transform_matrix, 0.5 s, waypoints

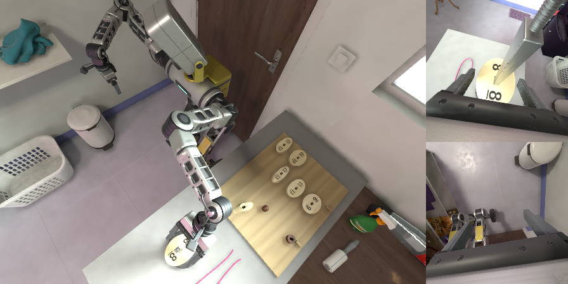R 327 -332 962, 0 0 -100, 0 -100 0, 110. L 517 516 1091, 70 2 -71, 2 -100 -1, 92. Base. Camera 477 542 1827, -35 -30 -89, -75 66 8
right matrix: 1.000 0.000 0.000 0.327 0.000 -1.000 0.000 -0.332 0.000 0.000 -1.000 0.962; gripper: 0.110
left matrix: 0.710 0.020 0.704 0.517 0.011 -1.000 0.018 0.516 0.704 -0.005 -0.710 1.091; gripper: 0.092
base: 0.000 0.000 0.000

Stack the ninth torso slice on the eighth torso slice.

left matrix: 0.703 0.149 0.696 0.429 0.103 -0.989 0.107 0.524 0.704 -0.003 -0.710 1.099
